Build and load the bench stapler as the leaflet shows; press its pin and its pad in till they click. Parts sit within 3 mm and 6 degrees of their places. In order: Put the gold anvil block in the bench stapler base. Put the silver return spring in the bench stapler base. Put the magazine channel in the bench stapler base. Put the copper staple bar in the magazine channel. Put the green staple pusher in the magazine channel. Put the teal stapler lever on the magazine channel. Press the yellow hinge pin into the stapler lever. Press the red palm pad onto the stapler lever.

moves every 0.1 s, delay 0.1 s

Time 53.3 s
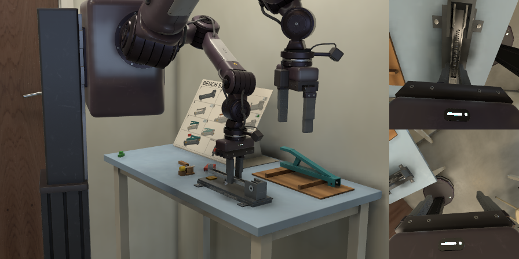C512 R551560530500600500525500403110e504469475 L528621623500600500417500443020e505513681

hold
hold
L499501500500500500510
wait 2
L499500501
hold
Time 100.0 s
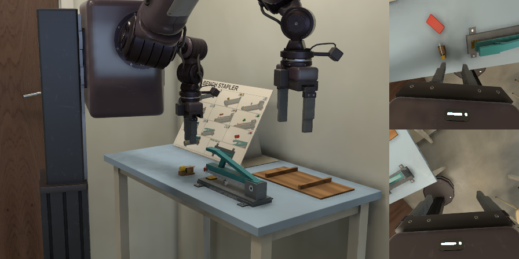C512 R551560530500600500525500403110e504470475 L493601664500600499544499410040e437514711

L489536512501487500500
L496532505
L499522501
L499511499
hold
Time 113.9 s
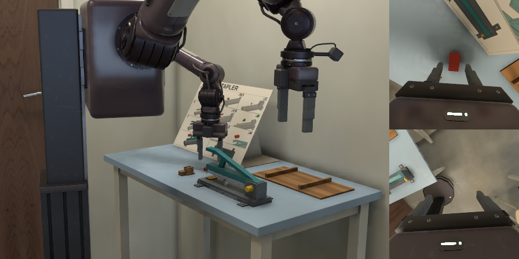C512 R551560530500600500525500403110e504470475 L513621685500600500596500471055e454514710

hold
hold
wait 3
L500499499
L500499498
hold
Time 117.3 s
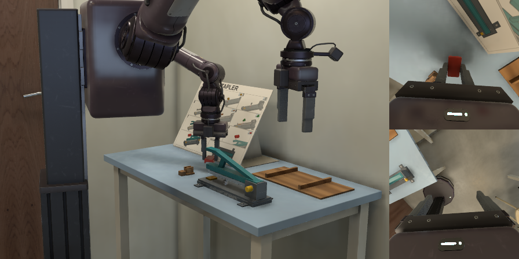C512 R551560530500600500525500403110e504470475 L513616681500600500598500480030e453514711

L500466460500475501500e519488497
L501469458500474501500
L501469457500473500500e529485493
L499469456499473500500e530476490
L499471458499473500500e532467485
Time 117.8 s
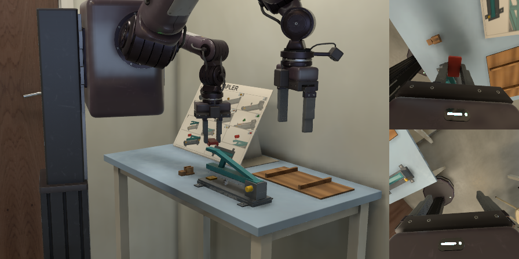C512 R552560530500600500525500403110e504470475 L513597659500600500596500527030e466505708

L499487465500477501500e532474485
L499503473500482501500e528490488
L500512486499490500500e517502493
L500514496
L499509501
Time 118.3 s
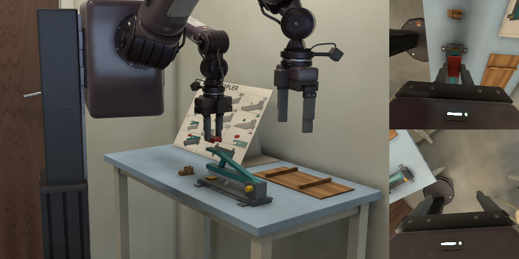C512 R552560530500600500525500403110e504470475 L513595644499600500583500556030e477499702

L498504501
L498501500
L499501499
hold
hold
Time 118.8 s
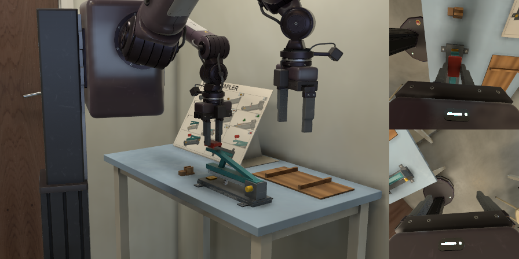C512 R551560530500600500525500403110e504470475 L513597644500600500583500556030e477500702

hold
hold
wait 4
L499499501
hold
hold
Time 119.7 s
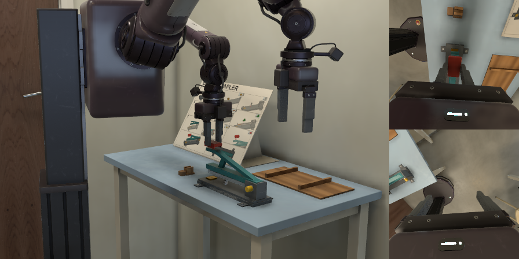C512 R551560530500600500525500403110e504470475 L513597645500600500583500556030e477500702

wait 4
L499502499
L499503499500499500500
L499502500
hold
hold
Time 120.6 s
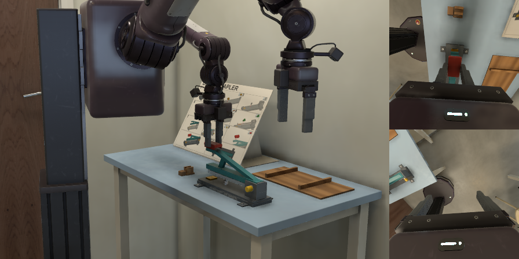C512 R551560530500600500525500403110e504470475 L513598645500600500582500557030e478501702

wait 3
L498500500
hold
L499501500
L499502500
hold
L499502500
L499503500
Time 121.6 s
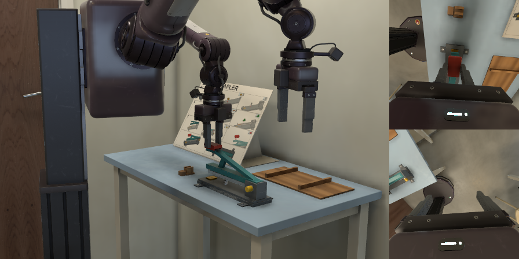C512 R551560530500600500525500403110e504470475 L513599645500600500582500557030e478501702

hold
hold
L498500500
L498497500
L499496500
hold
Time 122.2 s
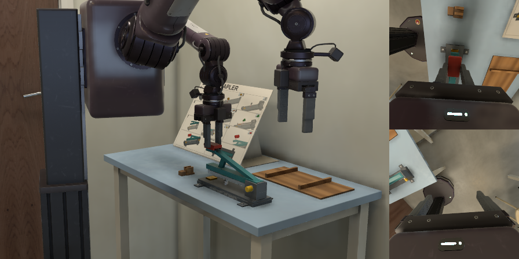C512 R552560530500600500525500403110e504470475 L513598645500600500582500557030e477501702

hold
hold
L499499500
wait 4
L499500500
L499501500
hold
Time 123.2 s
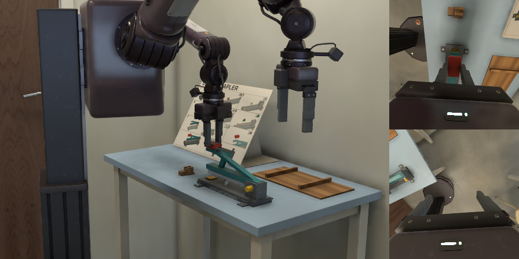C512 R551560530500600500525500403110e504470475 L513598645500600500582500557030e477501702

L499501500
L499502500
L499502500
L499502500
hold
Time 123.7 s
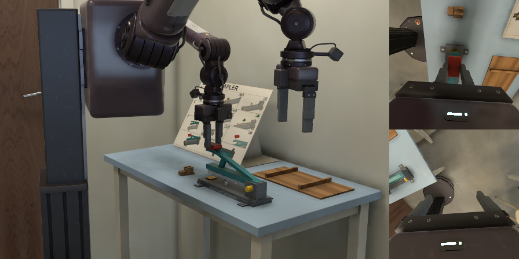C512 R551560530500600500525500403110e504470475 L513599645500600500582500557030e478501702

hold
L499500499
L499497499
L499496500
hold
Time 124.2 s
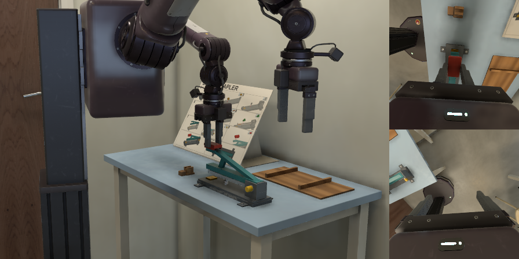C512 R552560530500600500525500403110e504470475 L513598645500600500582500557030e478501702

L498498500
hold
hold
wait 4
L499500500500501500500
L499501500
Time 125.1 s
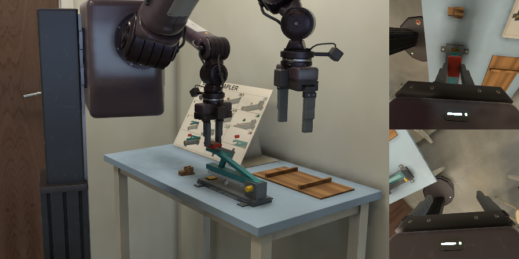C512 R551560530500600500525500403110e504470475 L513598645500600500583501556030e477501702

L499502500
L499502500
L499501500
L499501500
L499502500
L499503500
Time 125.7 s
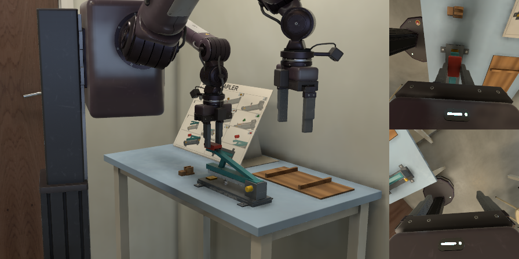C512 R551560530500600500525500403110e504470475 L513599645500600500583500556030e478501702

hold
hold
L499500499
L499497499
L499496500
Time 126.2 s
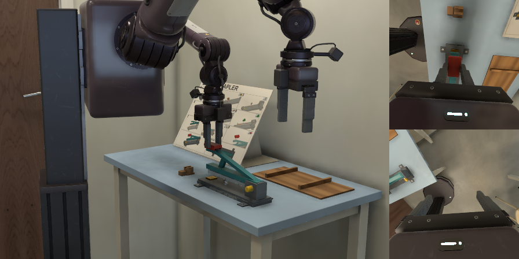C512 R551560530500600500525500403110e504470475 L513599644500600500583500556030e478501702

hold
L498498500
hold
hold
hold
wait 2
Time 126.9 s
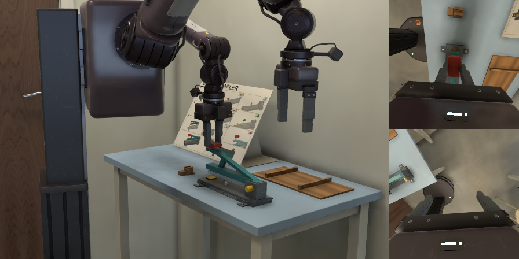C512 R551560530500600500525500403110e504470475 L513598645500600500583501556030e477501702

hold
L499500500
L500501500
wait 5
L499500500
L499501500
L499502500
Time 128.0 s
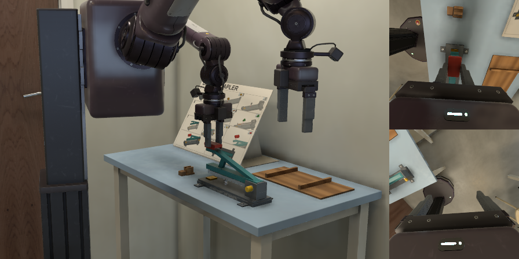C512 R551560530500600500525500403110e504470475 L513599645500600500583501556030e478501702

L499502500
L499502500
hold
hold
L499500500
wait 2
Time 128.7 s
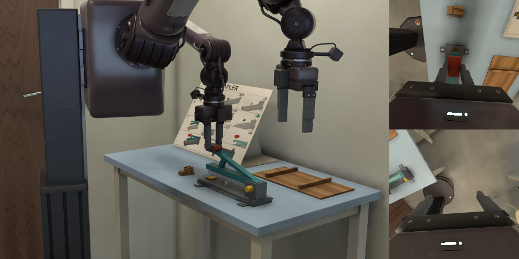C512 R551560530500600500525500403110e504470475 L513600645500600500583501556030e478502702

L499502500
L499504500
L499505500
L499507500500499500500
L499509500e505501497
L499511500
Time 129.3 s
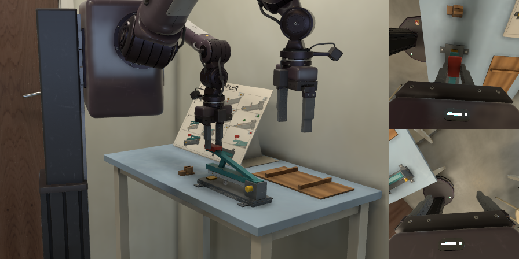C512 R551560530500600500525500403110e504470475 L513600645500600500583500556030e478502702

L499511500
L499512500
hold
L499511500
L499507500
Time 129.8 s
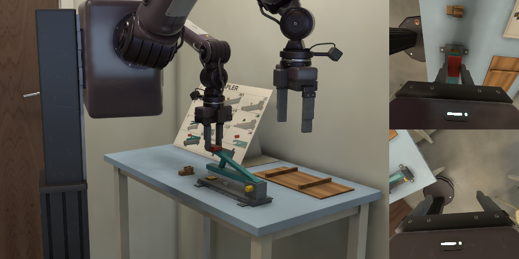C512 R551560530500600500525500403110e504470475 L514600645500600500582500557030e479501702

L498502500500500500500
L498499500
L498496500
L498495500
L499495499
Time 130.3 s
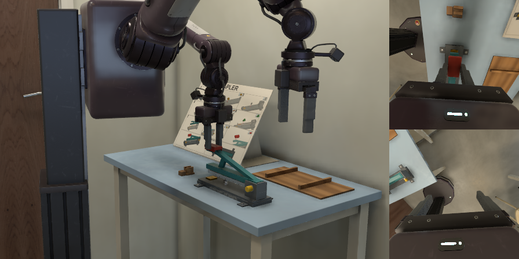C512 R552560530500600500525500403110e504470475 L514600645499600501583500556030e479501702

hold
hold
hold
L498501500
L498503500499500499511
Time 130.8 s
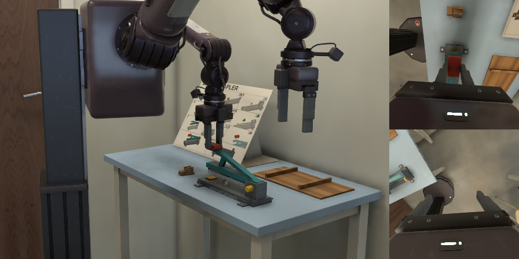C512 R551560530500600500525500403110e504470475 L514600644500600501583500556030e479501702

hold
hold
hold
hold
hold
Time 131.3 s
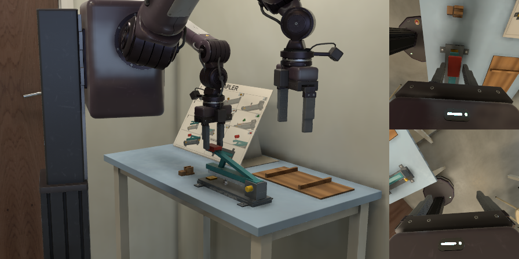C512 R551560530500600500525500403110e504470475 L513600645500600500583500556041e478501702

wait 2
L499490500
L499479502500500500539
L496472510
L493471520
L490479531e463498512
